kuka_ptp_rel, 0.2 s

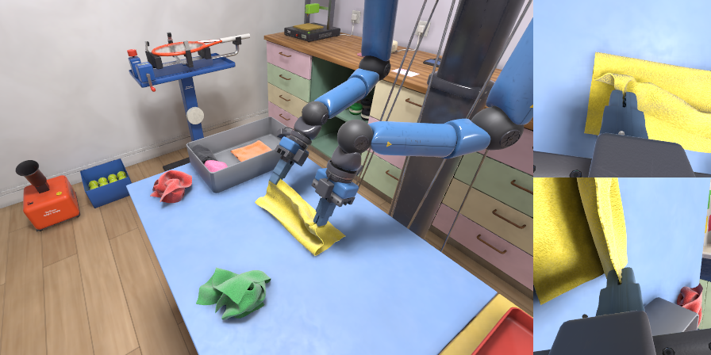R joints -11 -19 105 -5 -42 -84, 462 -157 66, 69 7 -72, 71 8 70, 2. L joints -29 -1 98 -10 -80 30, 466 45 71, 34 0 -94, 1 -100 0, 2. Torso joints 777. Base. Camera 850 402 607, -42 -66 -62, -83 56 -3

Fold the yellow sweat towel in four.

R: PTP_REL {A1 -0.44, A2 -1.19, A3 -0.56, A4 -0.64, A5 1.69, A6 0.90}
R: GRIP(0.0)
L: PTP_REL {A1 -1.04, A2 -1.78, A3 0.17, A4 -0.36, A5 1.39, A6 1.32}
L: GRIP(0.7)
